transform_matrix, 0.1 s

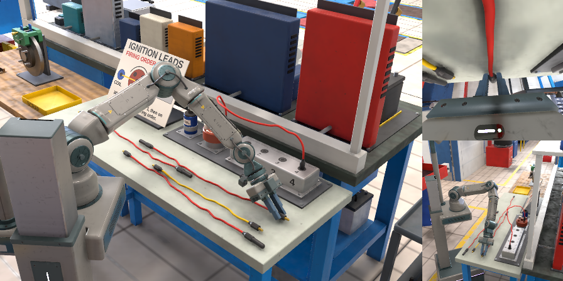R 117 -634 22, -46 -54 -71, 76 -65 0, 18. Base. Camera -1117 -479 983, 87 5 -49, 6 -100 1
matrix: 0.456 0.764 -0.457 0.117 0.539 -0.646 -0.541 -0.634 -0.708 0.000 -0.706 0.022; gripper: 0.018
base: 0.000 0.000 0.000

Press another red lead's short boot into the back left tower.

matrix: 0.492 0.752 -0.439 0.135 0.548 -0.659 -0.515 -0.619 -0.677 0.012 -0.736 0.056; gripper: 0.000
